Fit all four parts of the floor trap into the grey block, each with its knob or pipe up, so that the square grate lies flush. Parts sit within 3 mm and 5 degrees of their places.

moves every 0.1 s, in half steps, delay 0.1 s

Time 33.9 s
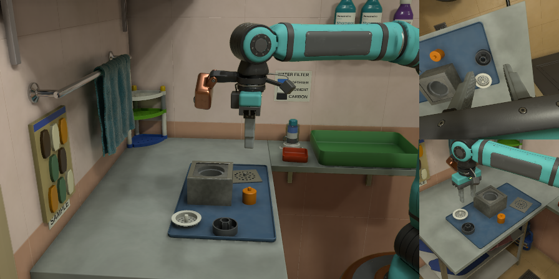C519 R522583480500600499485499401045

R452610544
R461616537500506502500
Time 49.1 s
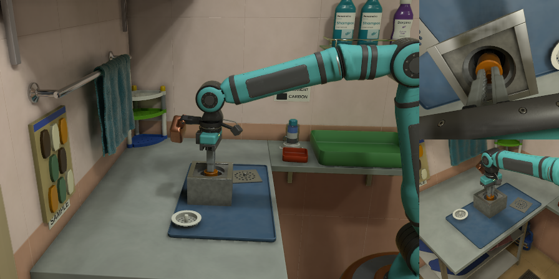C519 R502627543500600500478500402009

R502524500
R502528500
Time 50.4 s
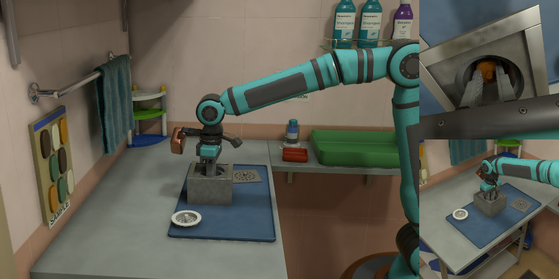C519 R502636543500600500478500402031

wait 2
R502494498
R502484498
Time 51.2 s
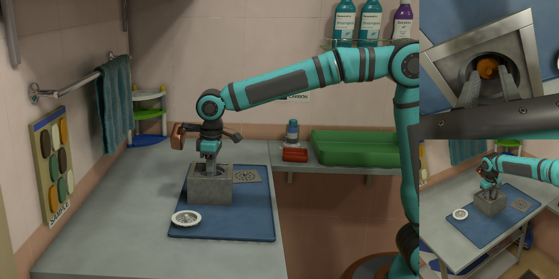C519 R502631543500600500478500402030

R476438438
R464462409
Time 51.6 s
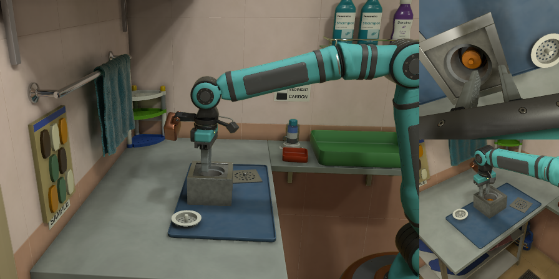C519 R496621530500600500478500402030

R454512385
R454526387
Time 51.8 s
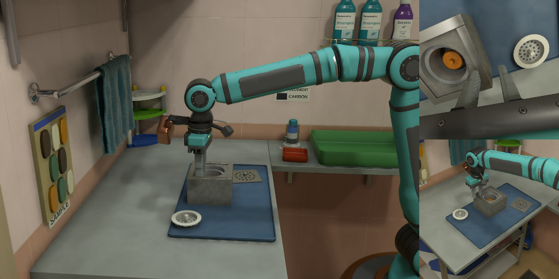C519 R493622522500600500478500402030

R457538394
R465558413
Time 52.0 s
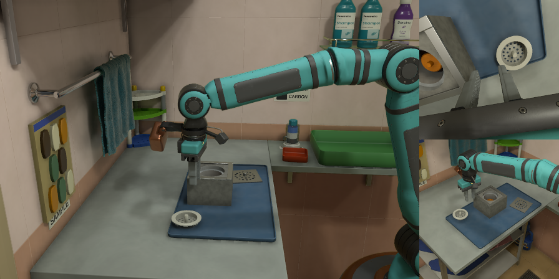C519 R489624513500600500478500402030

R474568434
R487564464
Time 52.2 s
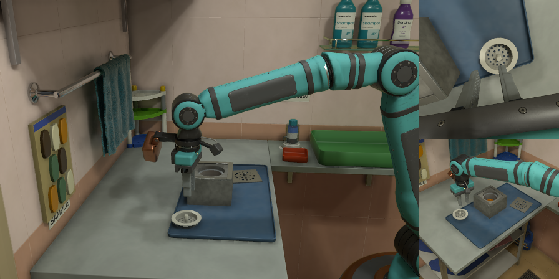C519 R486629505500600500478500402030

R494548481
R499526496
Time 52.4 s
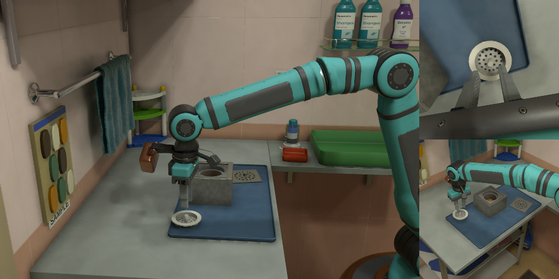C519 R484635502500600500478500402030

R502510500
hold
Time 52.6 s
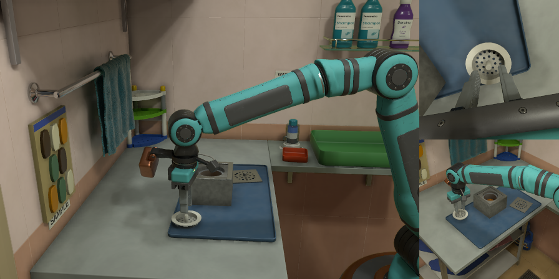C519 R484637501500600500478500402030

hold
hold
hold
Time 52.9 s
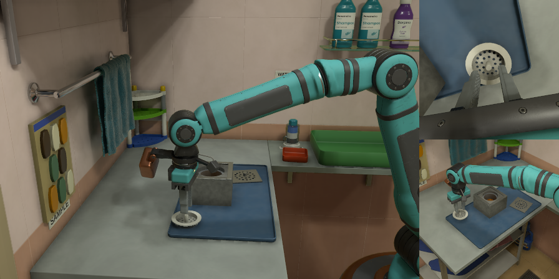C519 R484637501500600500478500402030

hold
R502496502
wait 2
R502508502
R502520502
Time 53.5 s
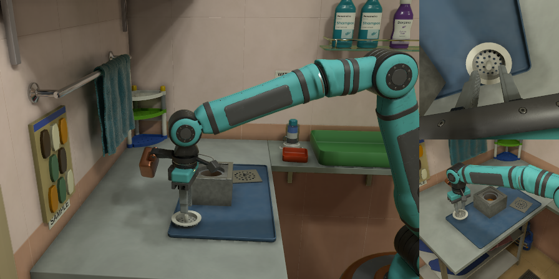C519 R484637502500600500478500402030

R502530502
R502530502
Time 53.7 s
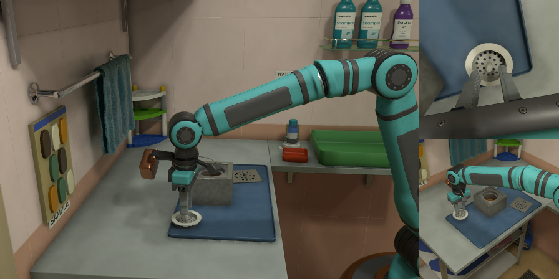C519 R484640502500600500478500402030

R502528502
R502526502
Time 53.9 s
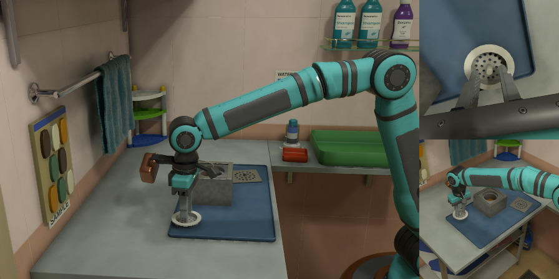C519 R484642502500600500478500402030

R502518500
R502508500
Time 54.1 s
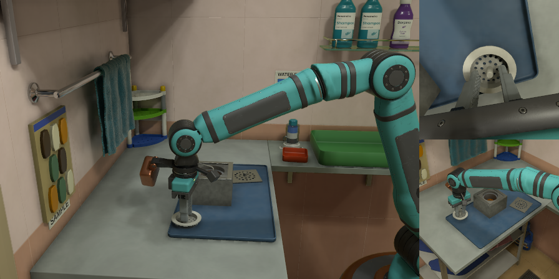C519 R484645502500600500478500402030

hold
hold
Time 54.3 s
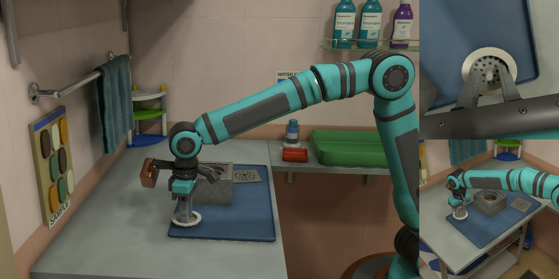C519 R484646502500600500478500402030

R502498502500500500470
hold
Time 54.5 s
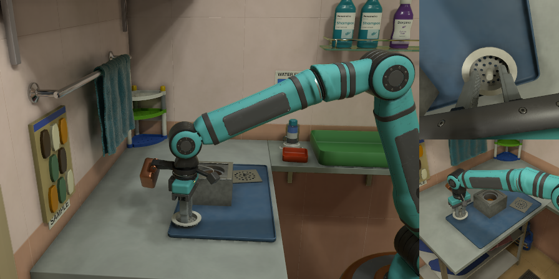C519 R484646502500600500478500402026

hold
hold
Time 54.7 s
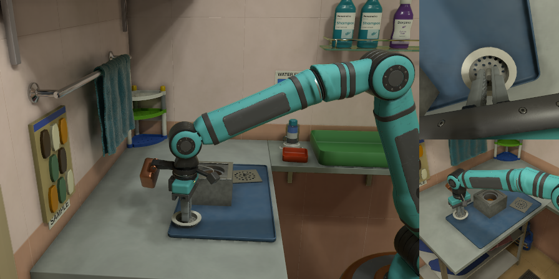C519 R484646502500600500478500402009

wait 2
R502494500
R502482500
R502464500
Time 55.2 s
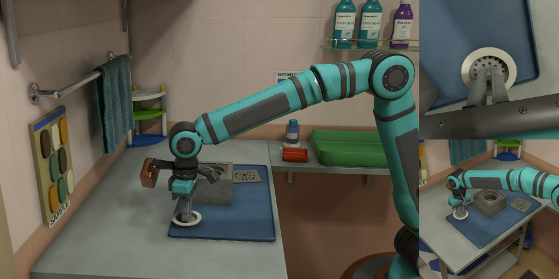C519 R484645502500600500478500402009

R503432506
R506404515
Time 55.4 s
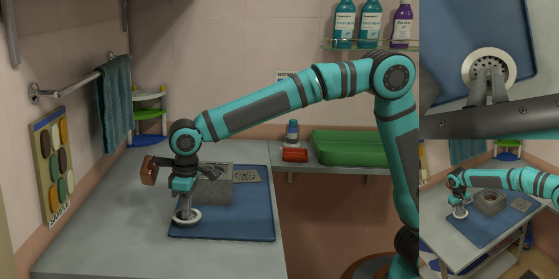C519 R484643502500600500478500402009

R516386534
R525386556
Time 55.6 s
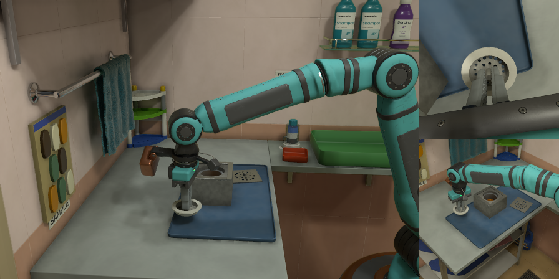C519 R484634503500600500478500402009

R538408584
R545432605
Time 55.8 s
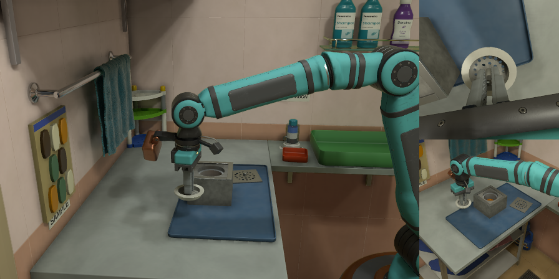C519 R487625508500600500478499402009

R553464620
R554482626
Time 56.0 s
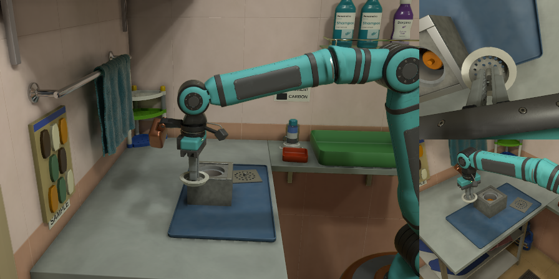C519 R490619517500600499478499402009

R552496624
R550502613
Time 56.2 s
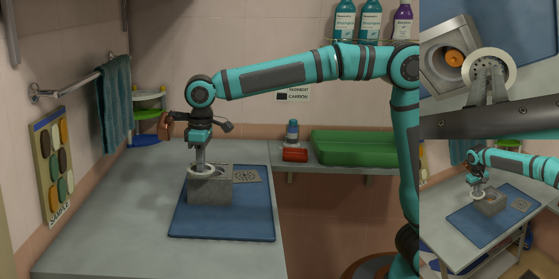C519 R495618528500600499478499402009

R539508588
R528510560
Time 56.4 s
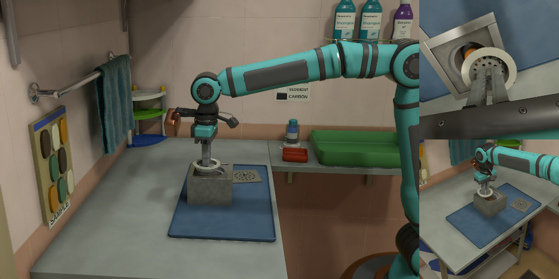C519 R499619538500600499478499402009

R514508530
R506504513502500500500
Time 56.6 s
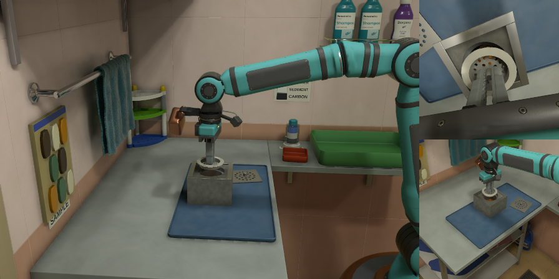C519 R501620543500600499478499402009

hold
hold
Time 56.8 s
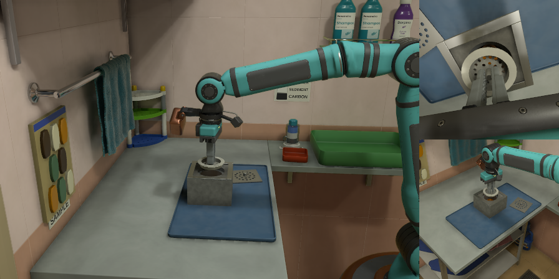C519 R502620543500600500478500402009

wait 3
R500498498
hold
hold
R502508498
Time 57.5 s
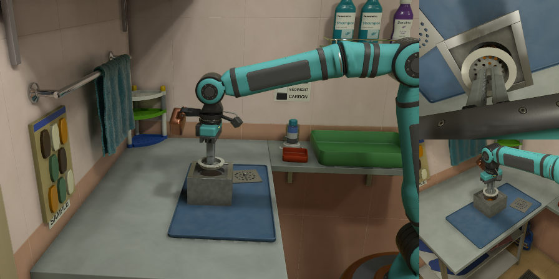C519 R501620543500600500478500402009

R502518498
R503528496
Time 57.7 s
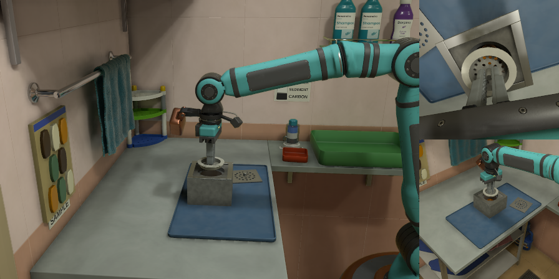C519 R501621543500600500478500402009

R502530498
R502526498
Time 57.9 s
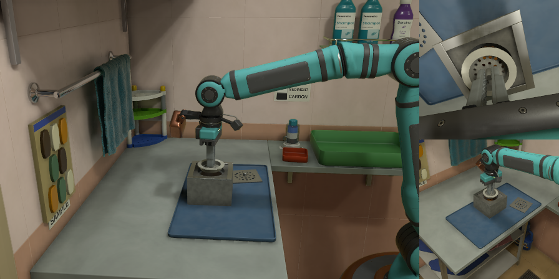C519 R501623543500600500478500402009

R502522500
R502520500
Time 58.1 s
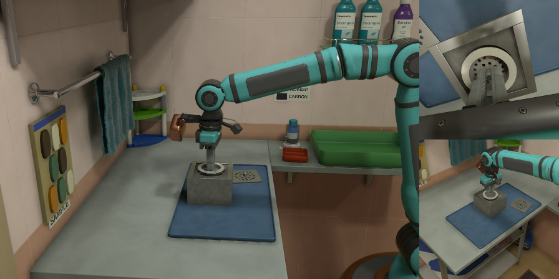C519 R501626543500600500478500402009

R502518500
R502516500
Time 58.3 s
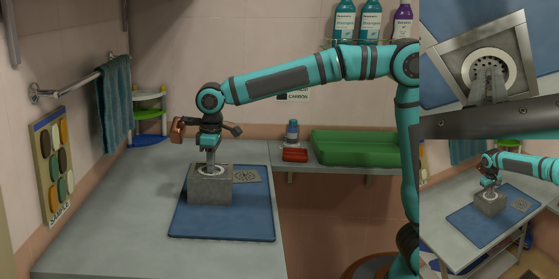C519 R502628543500600500478500402009

R502514500
hold
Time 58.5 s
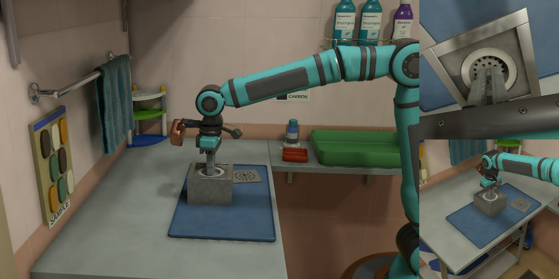C519 R501630543500600500478500402009

R502504498
hold
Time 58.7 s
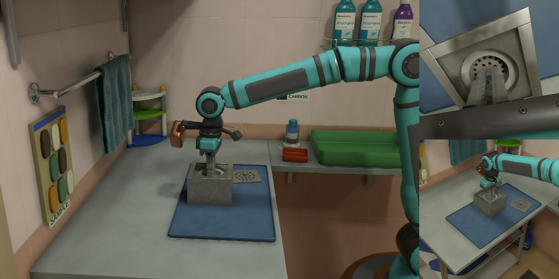C519 R502631543500600500478500402009

hold
R502500500500500500521
hold
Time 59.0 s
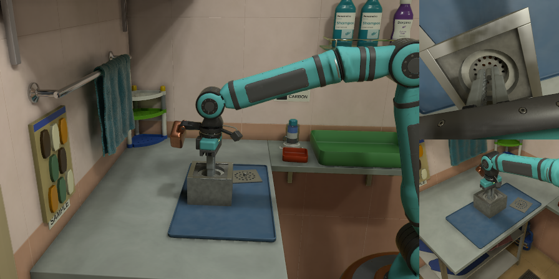C519 R502631543500600500478500402009

hold
hold
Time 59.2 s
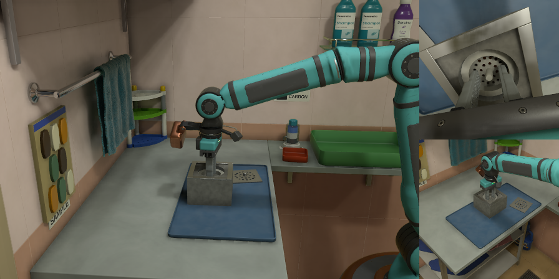C519 R502631543500600500478500402030

hold
R500494500
R500488500
R502478498
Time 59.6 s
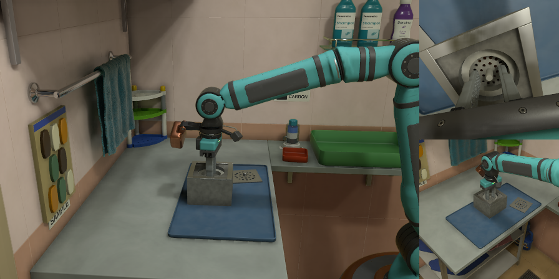C519 R501631543500600500478500402030

R506464503
R511448508
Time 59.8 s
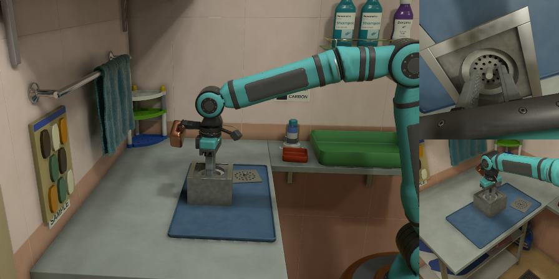C519 R501630543500600500478500402030

R525448527
R546458552
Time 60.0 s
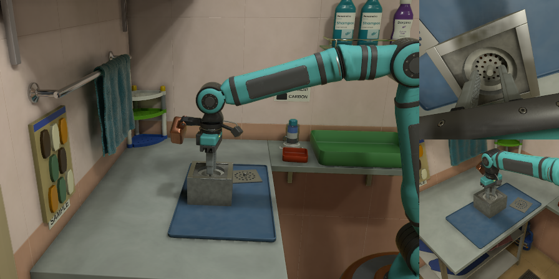C519 R502626543500600500478500402030

R565476575
R579488591
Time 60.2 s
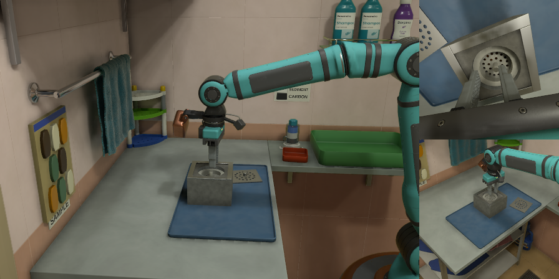C519 R505622547500600500478500402030

R584496596
R586502598
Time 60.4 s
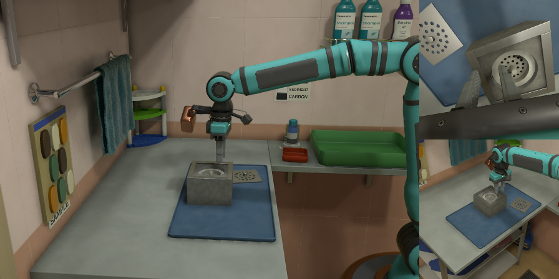C519 R513621556500600500478499402030

R582514595
R577534589
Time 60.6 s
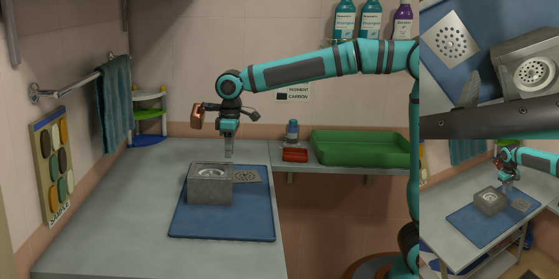C519 R518621563500600499478499402030

R565560575
R548580553
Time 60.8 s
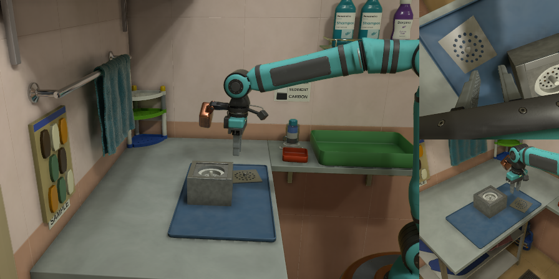C519 R525623571499600499478499402030

R530580532
R516566514
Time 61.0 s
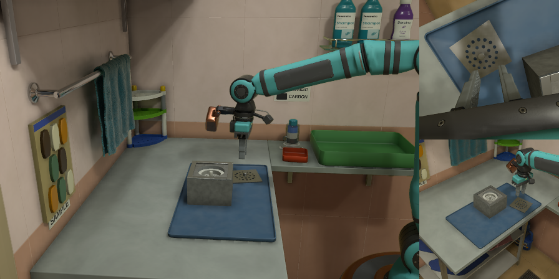C519 R530630576500600499478499402030

R507542505
hold
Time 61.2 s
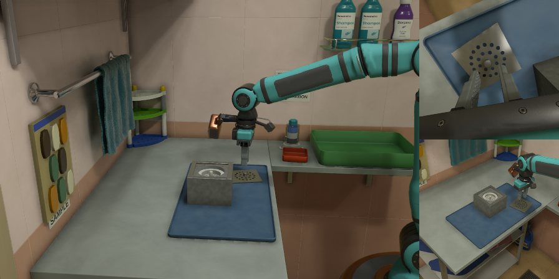C519 R531637578500600499478499402030

hold
hold
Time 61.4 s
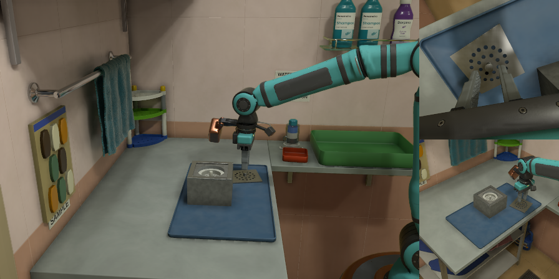C519 R532639578500600500478500402030

hold
R500508498
R500518498
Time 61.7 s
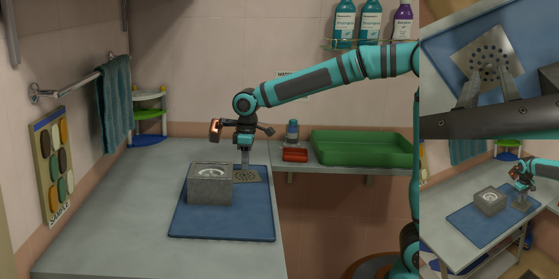C519 R532639578500600500478500402030

R502526498
R502528500
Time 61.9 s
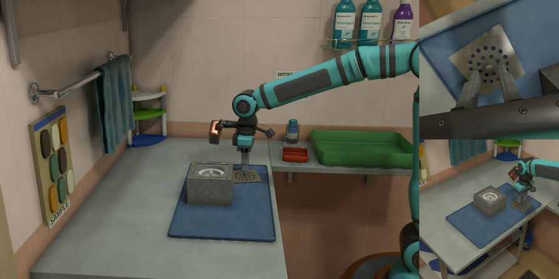C519 R532641578500600500478500402030

R502526500
R502524500
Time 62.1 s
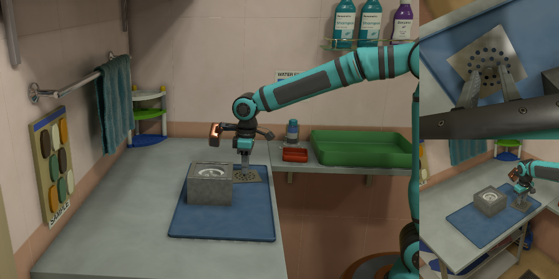C519 R532644578500600500478500402030

R502514498
R502506498
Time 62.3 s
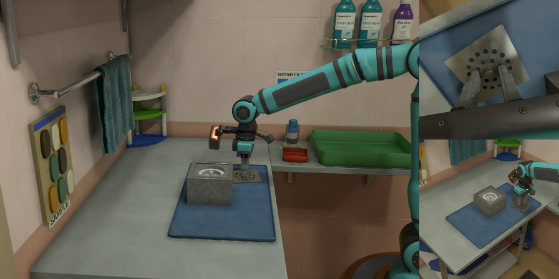C519 R532646578500600500478500402030

hold
hold
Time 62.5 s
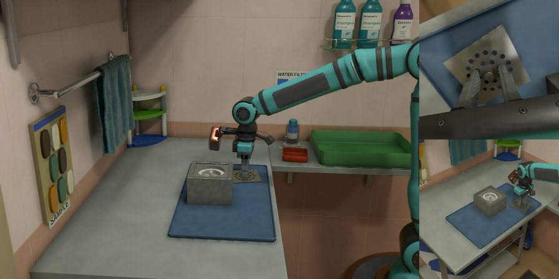C519 R532647578500600500478500402030

R500498498500500500470
hold
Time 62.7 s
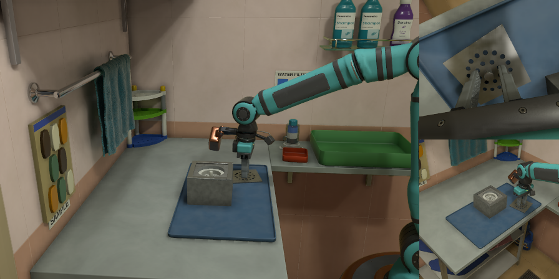C519 R532647578500600500478500402028

hold
hold
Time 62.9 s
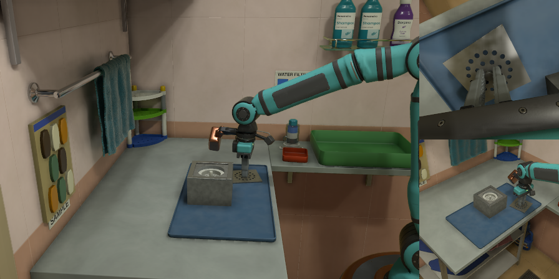C519 R532647578500600500478500402013

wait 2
R502494500
R502484500
R502466500
R502436498500504500500
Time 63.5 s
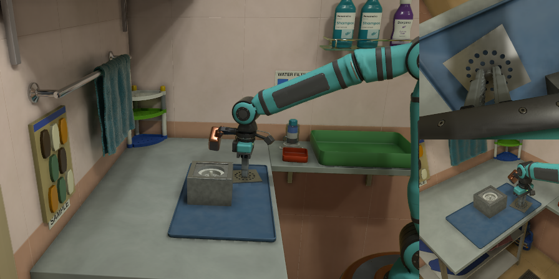C519 R532646578500600500478500402013

R500410498500506500500
R499388494500510500500
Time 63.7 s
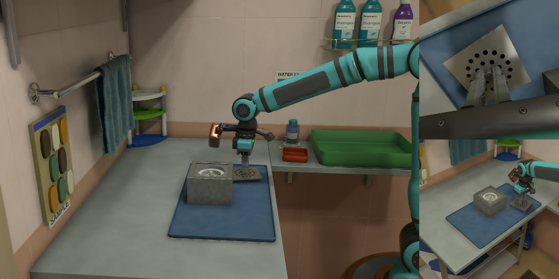C519 R532642578500600500478500402013

R492382487500510500500
R473400462500510500500
